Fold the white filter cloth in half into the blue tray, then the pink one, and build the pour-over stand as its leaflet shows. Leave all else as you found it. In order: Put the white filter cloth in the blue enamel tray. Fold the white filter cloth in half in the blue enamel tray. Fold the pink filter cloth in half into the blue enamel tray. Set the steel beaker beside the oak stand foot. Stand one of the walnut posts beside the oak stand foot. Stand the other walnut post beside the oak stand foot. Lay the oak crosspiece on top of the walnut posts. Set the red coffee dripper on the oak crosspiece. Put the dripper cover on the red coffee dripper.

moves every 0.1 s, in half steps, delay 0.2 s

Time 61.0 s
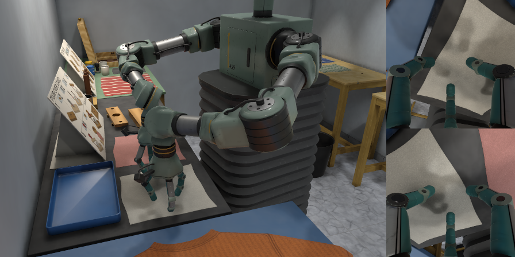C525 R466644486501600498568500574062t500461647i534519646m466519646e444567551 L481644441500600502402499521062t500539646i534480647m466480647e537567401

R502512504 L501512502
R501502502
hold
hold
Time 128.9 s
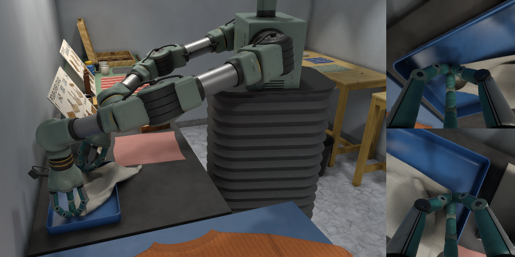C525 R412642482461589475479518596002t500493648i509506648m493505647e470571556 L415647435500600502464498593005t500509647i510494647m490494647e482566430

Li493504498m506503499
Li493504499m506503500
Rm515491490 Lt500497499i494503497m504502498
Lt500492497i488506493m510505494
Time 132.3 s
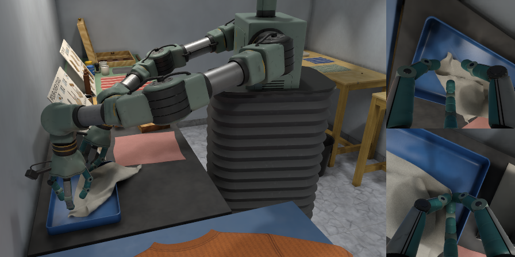C525 R412642482461589475479518596000t500493647i509506648m494504647e470571556 L415638436496600501401496514042t500530647i525486647m475485647e485562424

L497496504501474497500
hold
hold
hold
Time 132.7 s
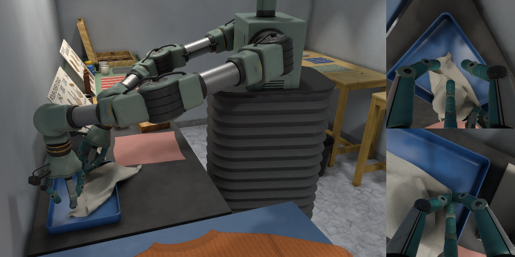C525 R412642482461589475479518596000t500493647i509506648m494504647e470571556 L413638436499600502401499487042t500530647i525486647m475485647e483562427

L504518503
L504540503
L505554504
L504548503
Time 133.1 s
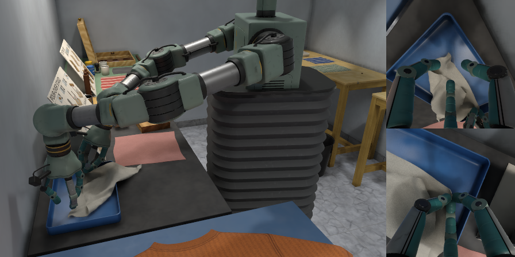C525 R412642482461589475479518596000t500493647i509506648m494504647e470571556 L413640436499600502401499487042t500530647i525486647m475485647e483564428

L504530503
hold
hold
hold
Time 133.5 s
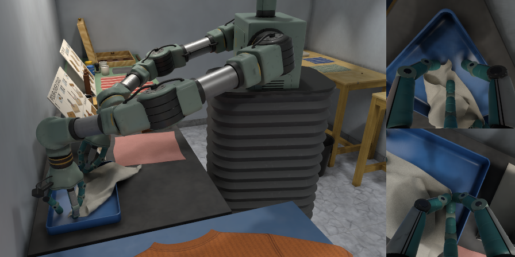C525 R412642482461589475479518596000t500493647i509506648m494504647e470571556 L413647436499600502401499487042t500530647i525486647m475485647e483568430

L504498503
hold
L504500503m500500499
hold
Lm499500500
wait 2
Li501500500
hold
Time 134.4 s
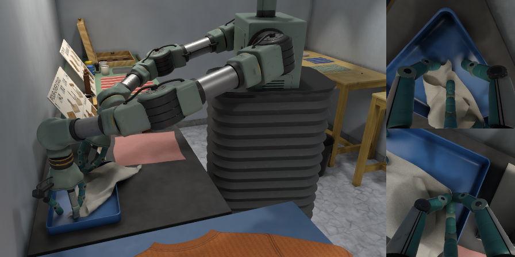C525 R412642482461589475479518596000t500493647i509506648m494504647e470571556 L413647436499600502401499487042t500530647i525486646m475485646e482568430

hold
L505498504t500495500i497502501m503502501
L506498508
L507498510t500495500i496502500m504502500
L507500510t500495500i495503500m505503500
L507500510t500495500i495502500m505503500
L507500510t500495500i495502500
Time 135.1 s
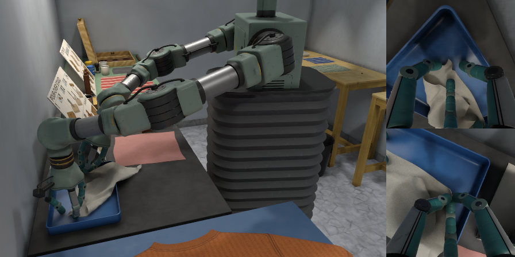C525 R412642482461589475479518596000t500493647i509506648m494504647e470571556 L414647437498600502401499487033t500524647i522488647m479488647e483568430

L508500511t500495500i495502500m504503500
L507500510t500495500i495502500m504502500
L507498510t500495500i496502500m504502500
L507498510t500495500i496502500m504502500
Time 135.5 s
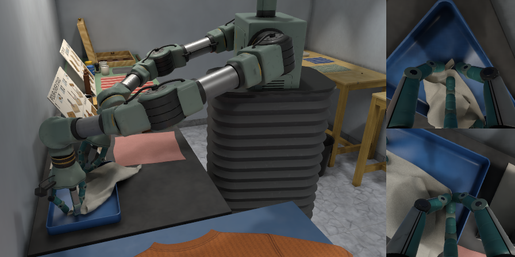C525 R412642482461589475479518596000t500493647i509506648m494504647e470571556 L414647438498600502401499487020t500518647i516491647m485491646e483568429

L507498510t500495500i496502500
L507498510t500495500i496502500m503502501
Lt500495500i496502500m503502501
Lt500495500i496502500m503502501
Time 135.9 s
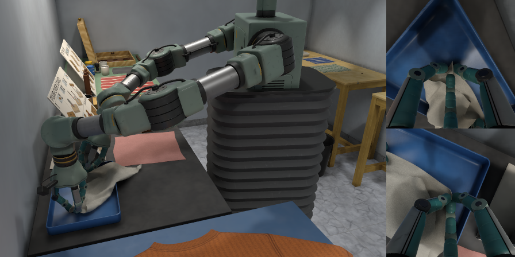C525 R412642482461589475479518596000t500493647i509506648m494504647e470571556 L415647440498600502401499487009t500511647i512493646m489493646e483568429

Lt500494499i495503500m504503500
Lt500493499m505503500
Lt500497499i493504499m501501500
Lt500492496i491505496m508505496
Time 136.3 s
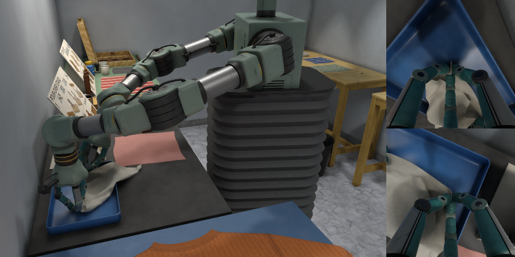C525 R412642482461589475479518596000t500493647i509506648m494504647e470571556 L415647440498600502401498487004t500509648i510494648m491495648e483568429

Lt500486493i485509491m514509491
Lt500482491i481511487m519511488
Lt500483491
hold
R504492503 L507496501
R505478504 L513478500497500504500
R506464503 L519460497496500509500
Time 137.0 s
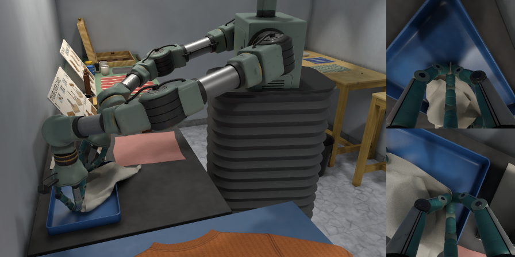C525 R412642482461589475479518596000t500493647i509506648m494504647e470571556 L415647440498600502401499487003t500508648i509494648m492495648e483568429

R506452503 L523444497494500514500
R509450504 L526440498492500515500
R507450505 L526440498492500515500
R507458505501500502500 L521450498495500512500
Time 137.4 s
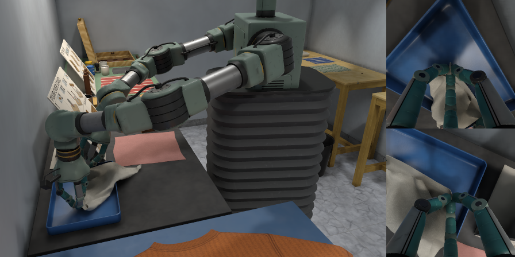C525 R412637482461589475479518596000t500493647i509506648m494503647e468567558 L417641439493600499401493488003t500507648i509494648m492495648e488563421

L512466498497500506500
R504486503
hold
hold
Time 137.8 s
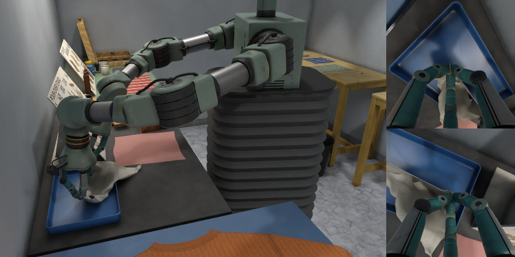C525 R413631482460588475479518596000t500493647i509506648m494503647e467564559 L420634439487599496402487488003t500507648i509494648m492496648e492560416

hold
hold
hold
R503496505
R502496508
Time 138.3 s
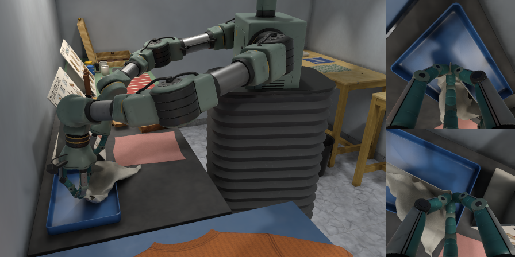C525 R413631482460588475479518596000t500493647i509506648m494503647e467564559 L420634439487599496402487488003t500507648i509494648m492496648e492560416

R503496510
hold
hold
hold
hold
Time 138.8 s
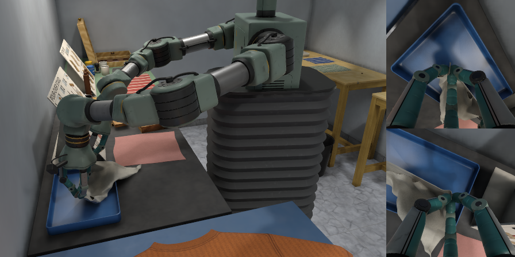C525 R413631483460588475479518596000t500493647i509506648m494503646e467564560 L420634439487599496402487488000t500506648i508493648m493500646e492560416

R513474502 L519470501498500505500
R520450503499500498500 L534444500497500508500
R529426503501500497500 L549418499497500511500
R533416503 L558408499495500512500
R533414503 L558404499496500513500
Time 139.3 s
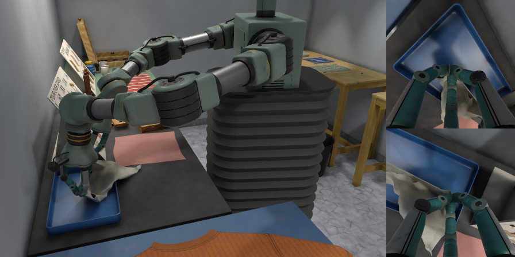C525 R414627483461588475479518596000t500493647i509506648m494503646e466559562 L422629439485599495402484488000t500506648i508492648m493499647e496556411

R531412504501500497500 L556402500495498512500
R528410506503502496500 L550400501497498511500
R526406507502502495500 L546398501
R523400509 L538396500
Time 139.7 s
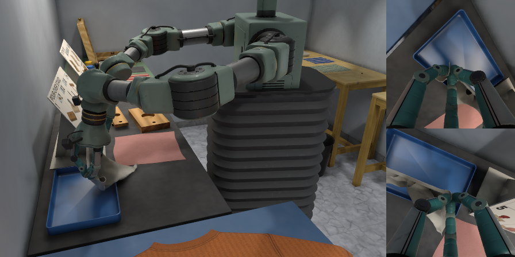C525 R419613483462589475479518596000t500493648i509506648m494503646e465549564 L431614438477597493403477488001t500506648i508492648m493499647e505549404

R522396511503500496500 L531392499498500501500
R518392513503500496500 L525390500
R514392513503500496500 L521390501499500498500
R512398514503502496500 L519398501
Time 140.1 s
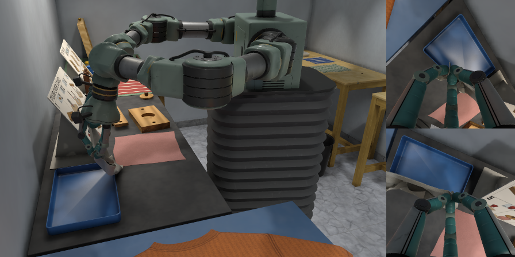C525 R423598483464590476480517596000t500492648i509505648m495502646e465538565 L437598438475596492404474488001t500506648i508492648m492499647e509541402

R509410513503502496500 L516410501
R506438512 L512438501
R503466510 L506466499
hold
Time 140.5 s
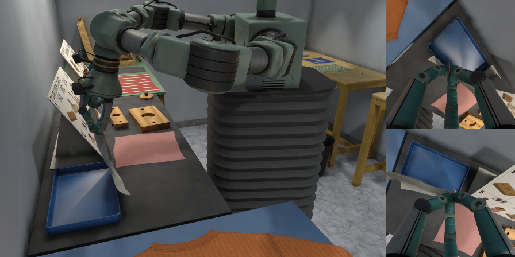C525 R425582484465591477480517597000t500492648i509505648m495502646e467528565 L439582439475597493404474488001t500506648i508492648m492499647e510534402

hold
hold
L504496498
hold
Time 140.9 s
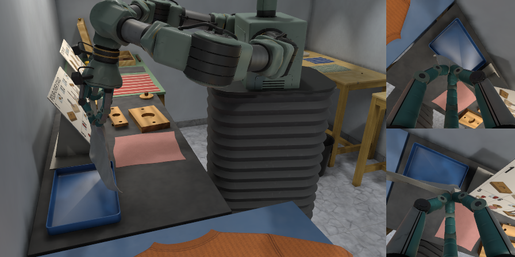C525 R426580484466591477480517597000t500492648i509505648m495502646e467527565 L439580439475597493404475489001t500506648i508492648m492499647e510534402

hold
R499498503 L500498504499498498500
R498498496503502501500 L497498508
R498498492 L495498512500498496500
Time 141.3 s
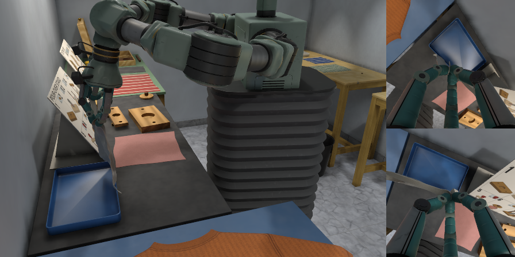C525 R426579484466591477480517597000t500492648i509505648m495502646e467527565 L440579439475597493404475489001t500506648i508492648m492499647e510533402

R500500491 L495498512
L497498511
R504498498501500502500 L500498509
R503498501
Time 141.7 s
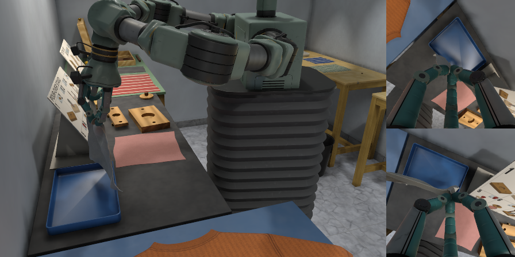C525 R425579483466591479481515597000t500492648i509505648m495502646e468527563 L439579440477597493404476488000t500506648i508492648m493499647e508533404

hold
hold
hold
hold
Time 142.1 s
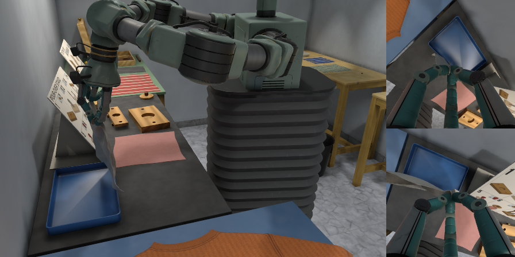C525 R425580483465591479481515597000t500493648i509505648m495502646e468527562 L439580441477597492404477488000t500506648i508492648m493499647e508533404

hold
L501498502
hold
hold
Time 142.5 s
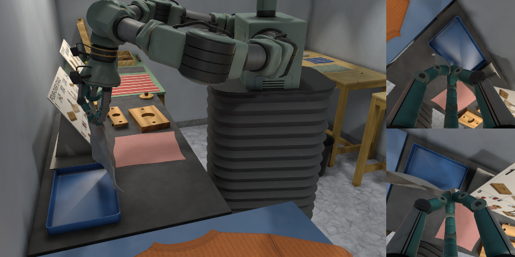C525 R425580482465591479481515597000t500493648i509505648m495502646e468527562 L438580441477597493404477488000t500506648i508492648m493499647e508533404

hold
L502496504
hold
hold
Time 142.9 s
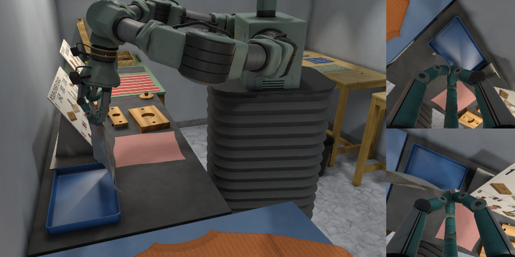C525 R425580482465591479481515597000t500493648i509505648m495502646e468527562 L438580441477597493404477488000t500506648i508492648m493499647e508533404

hold
hold
hold
hold
R502498504
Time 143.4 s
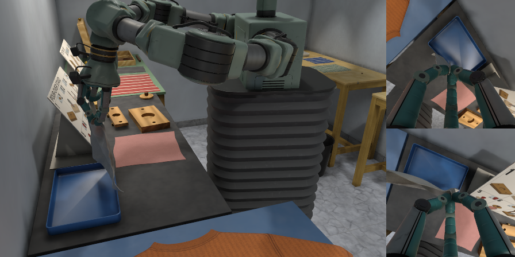C525 R425580482465591479481515597000t500493648i509505648m495502646e468527562 L438580441477597493404477488000t500506648i508492648m493499647e508533404

R501498506 L500496504 B500500501
R500498509500502500500 L497496508500502500500 B500500503
R499498516 L494496514 B501500506
R498498522500504500500 L492498520500504500500 B501500509
R496496527500506500500 L488498524500506500500 B501500511
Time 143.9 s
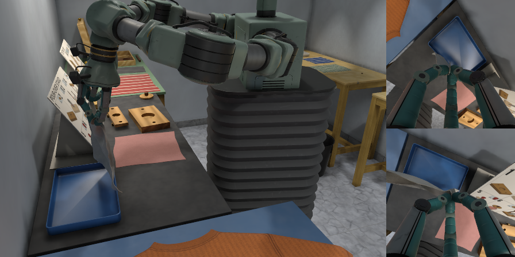C525 R425580482465591479481515597000t500493648i509505648m495502646e468527562 L438580441477597493404477488000t500506648i508492648m493499647e508533404

R494498532500506500500e492508520 L486498530500508500500 B501500513
R494496537500508500500e492508524 L485496535498508501500 B501500516
R494496544500508500500 L480496540499508503500 B501500518
R493498547500510500500 L478496543501508502500 B501500520
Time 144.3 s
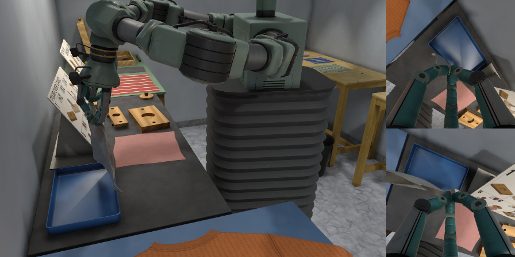C525 R425580482465591479481515597000t500493648i509505648m495502646e465527562 L438580440478597493404477488000t500506648i508492648m493499647e509532404

R491496552500510500500 L474496545501510502500 B502500521
R489498553500510500500 L474498550500510500500 B502500523
R488498558500510500500 L471498553500512500500 B502499524
R488498558500512500500 L471498556500512500500 B502499525
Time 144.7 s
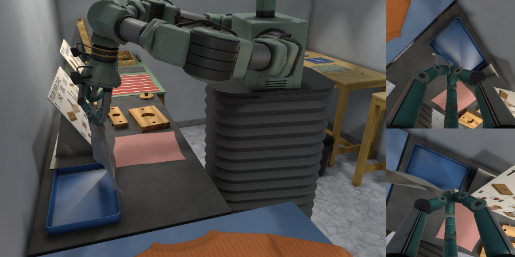C525 R426580481465591479480515597000t500493648i509505648m495502646e461526563 L439580440477597492404476487000t500506648i508492648m493499647e510532405

R488496563500512500500 L469496557500512500500 B502500525
R488496563500512500500 L470496559500512500500 B502500525
R487496561500512500500 L468496555500512500500 B502500526
R487496561500512500500 L469496557500514500500 B502500526
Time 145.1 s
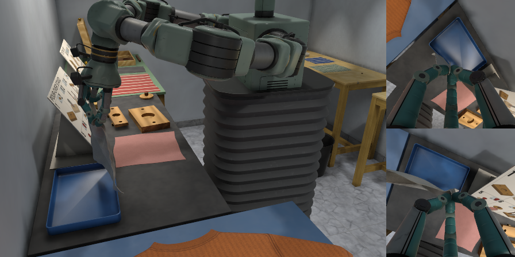C525 R426580481465591479480515597000t500493648i509505648m495502646e457526564 L439580440477597492404476487000t500506648i508492648m493499647e511531406

R486498564500514500500 L469496557500514500500 B502500525
R487498561500512500500 L471498556500512500500 B502500524
R489498560500512500500 L471498553499510503500 B502500524
R489498556500510500500 L473498552499510503500 B502500523
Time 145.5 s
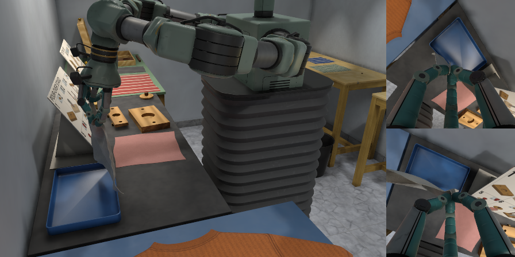C525 R426580481465591479480515597000t500493648i509505648m495502646e452525564 L439580440478597493404477487000t500506648i508492648m493499647e512531408

R491498552500510500500 L475496547501510502500 B502499521
R491498548500510500500 L476496544500510500500 B502499519
R490496546500510500500 L478496541500510500500 B501500517
R492496540500508500500 L481496537500508500500 B501500516
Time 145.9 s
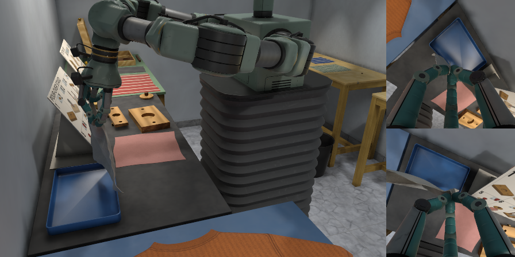C525 R426580481465591478480515597000t500493648i509505648m495502646e448524565 L439580440477597492404476487000t500506648i508492648m493499647e514531410

R494496535500506500500 L484496531500506500500 B501500514
R496496527500506500500 L489496526500506500500 B501500511
R494498523 L489498522 B501500508
R498498517 L492498515 B501500506
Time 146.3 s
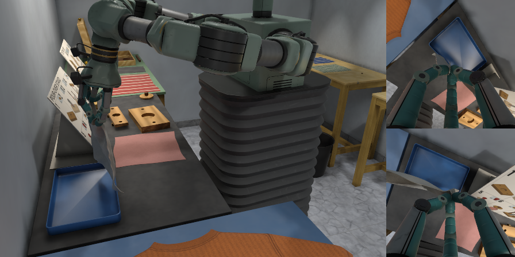C525 R426580481465591478480515597000t500493648i509505648m495502646e446524565 L439580440477597493404476487000t500506648i508492648m493499647e514530411

L497498511
hold
hold
hold
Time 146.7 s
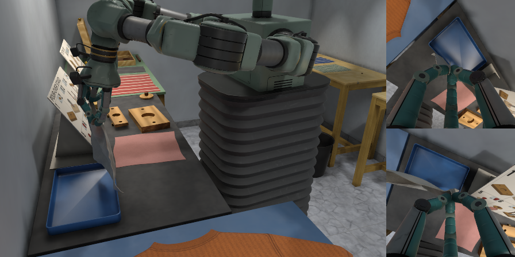C525 R425580482465591479480515597000t500493648i509506648m495502646e445524565 L438580440477597492404477487000t500506648i508492648m493499647e514530412

hold
hold
R487506498504500498500 L488506499497500511500
R476514492505502497500 L474516498494502519500
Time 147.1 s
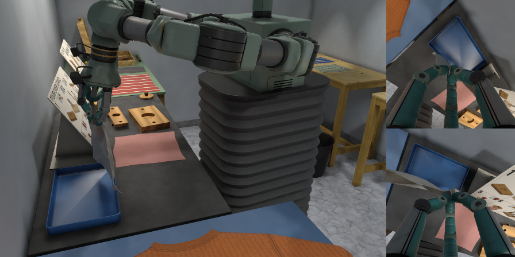C525 R425580482465591479480515597000t500493648i509506648m495502646e445524565 L439580440477597492404476487000t500506648i508492648m493499647e514530412

R468528490508502498500 L467528497492502524500
R468536490 L467538497493502522500
R476544492 L473542496495502516500
R479546495499500503500 L478546496497500511500
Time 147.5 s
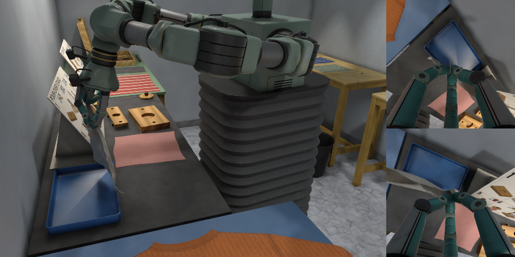C525 R422583481466592482481512597000t500493648i509506648m495502646e445526561 L434583440468594490406467489000t500506648i508492648m493499647e514534411

R475544495498500505500 L475544495497500508500
R469538493497500506500 L469540493497500508500
R461530491495500507500 L461532491497500508500
R458526488495500507500 L458524488497500508500
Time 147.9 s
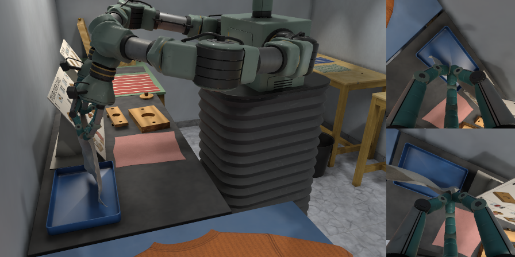C525 R417591479465592482481512597000t500493648i509506648m495502646e444531560 L430590439462592488408461490000t500506648i508492648m493499647e513540411

R455522487496500509500 L457522487497500508500
R458520488496500509500 L458518488497500508500
R469512493 L471512492
L485506497
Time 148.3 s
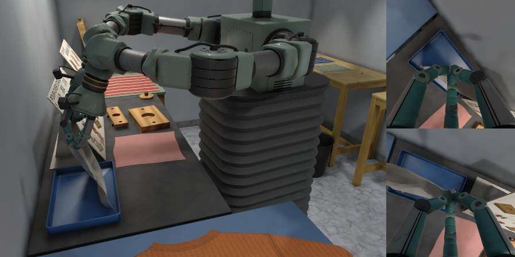C525 R410595477462590480481513597000t500493648i509506648m495502646e444535558 L422595436459590487410457490000t500506648i508492648m493499647e510544413

hold
hold
hold
hold
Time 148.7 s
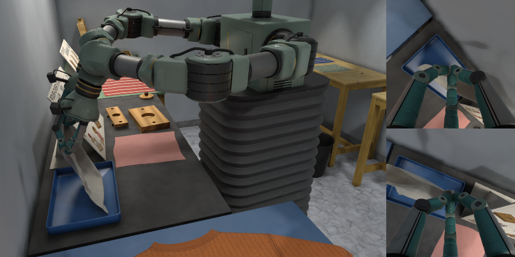C525 R407597476460589479480514597000t500493648i509506648m495502646e444536558 L419597435457589487411456490000t500506648i508492648m493499647e509545414

hold
hold
L503496501
hold
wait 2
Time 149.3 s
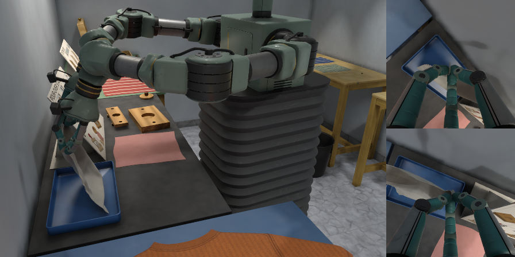C525 R407597476460589479480514597000t500493648i509506648m495502646e444536558 L419597435457589487411455490000t500506648i508492648m493499647e509545414

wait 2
R484506495498500505500 L485506497498500505500
R465516489496500509500 L466514491497500511500
R450526486493500513500 L451524488496500513500
R447532485493500513500 L447532485495500516500
R453540488493500513500 L452540487495500516500
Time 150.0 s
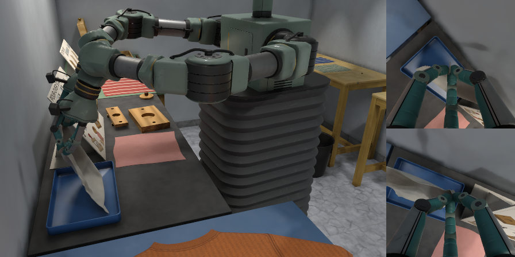C525 R403598475457588478480514597000t500493648i509506648m495502646e444539556 L416598434454588486412453491000t500506648i508492648m493499647e508548415

R463548490495500512500 L463548490496500513500
R474556493494500510500 L472554494497500511500
R479560495496500509500 L481560494497500508500
R485562497497500506500 L485562497497500508500
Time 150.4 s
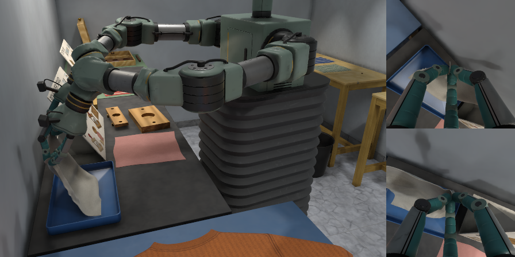C525 R395605472452584475479516596000t500493648i509506648m495502646e444546554 L408605432448584484416446492000t500506648i508492648m493499647e505554417

R487558498497500506500 L487558498
R493540499 L493540499498500505500
R498522501
hold
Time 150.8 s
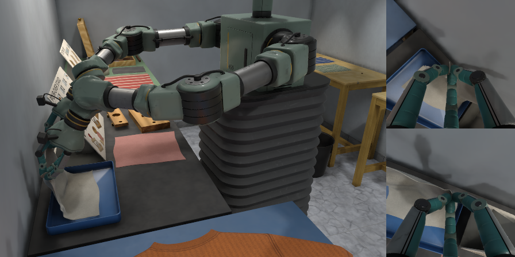C525 R392615471449582474478517596000t500493648i509506648m495502646e444553553 L405615431445581483418443492000t500506648i508492648m493499647e505562419

hold
hold
hold
hold
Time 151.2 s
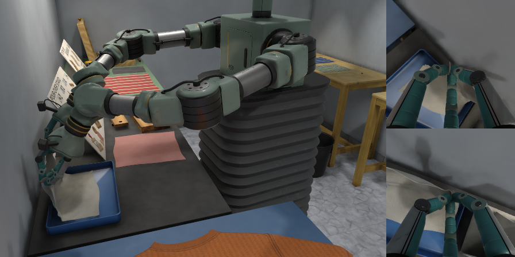C525 R392617471448581473478518596000t500493648i509506648m495502646e444554553 L404617431444581482419442493000t500506648i508492648m493499647e505562419

R514512509503500494500 L513514511501500493500
R527526517505500488500 L526530520504500487500
R540540524508500485500 L539544527506502481500
R545544526510500484500 L543546527506500481500
R547544525509500482500 L547544525506500481500
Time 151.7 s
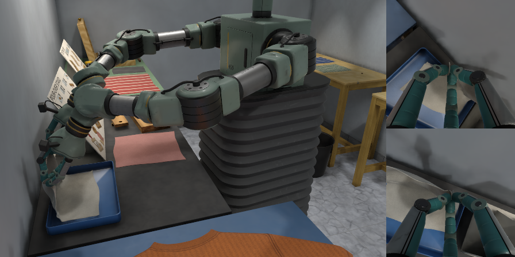C525 R394620473451583475479517596000t500493648i509506648m495502646e444555554 L407620432447583483417445492000t500506648i508492648m493499647e505563419

R547544525509500482500 L549544524506500481500
R549544524509500482500 L551544523505500479500
R551544523510500481500 L551544523505500479500
R551544523510500484500 L548544522506500481500
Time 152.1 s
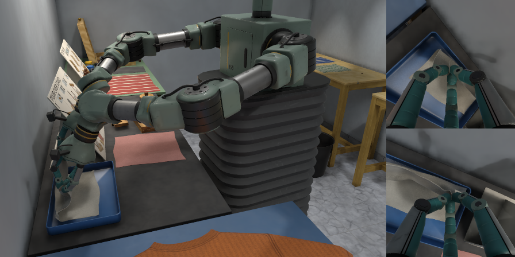C525 R401628477459589479480514597000t500493648i509506648m495502646e444558556 L414628436456589487411455491000t500506648i508492648m493499647e506565419

R550544521509500482500 L550544521506500481500
R550546521509500482500 L549544520506500481500
R550544521509500482500 L550544519506500481500
R549542520510500484500 L548542518506500481500
